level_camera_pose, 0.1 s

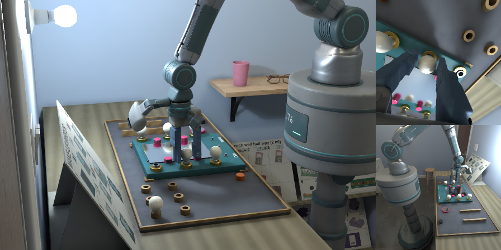R -18 598 1394, 0 100 0, -90 0 -43, 45. Base. Camera 663, 0 34 94, 100 -1 0
R496649598500600500410500457045 B500500500

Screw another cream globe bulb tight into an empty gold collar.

R497649597500600500437500422045
